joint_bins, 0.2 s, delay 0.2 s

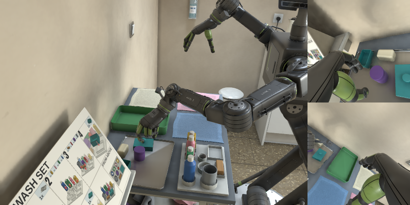R joints 122 14 -83 101 -94 96 -94, 426 27 437, 0 0 -100, 100 0 0, 96, tips 15 -12 123, 21 106 124, 4 106 125, -13 107 122, -28 104 102. L joints 71 41 -80 85 35 -82 87, 608 293 125, 5 5 -100, -78 -63 -7, 44, tips 15 -17 124, 24 -77 126, 7 -76 125, -10 -40 66, -22 -39 59. Torso joints 463. Base. Camera 422 1255 818, 15 -87 -47, -99 -17 1

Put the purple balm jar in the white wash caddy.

128 128 128 128 128 128 128 255 128 128 128 128 128 128 128 128 128 128 128 128 128 128 128 126 120 128 113 127 135 125 117 128 128 128 128 128 128 128 128 128 128 128 128 128 128 128 128 128 128 128
